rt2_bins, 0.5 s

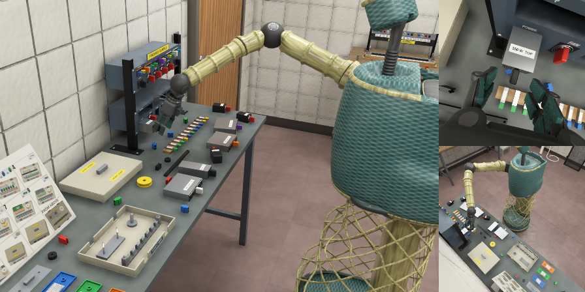R 934 26 997, 37 1 -93, 2 -100 0, 66. Base. Camera 83 1638 1851, 30 -83 -46, -93 -36 4

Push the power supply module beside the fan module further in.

0 128 128 128 128 128 128 255 128 128 128
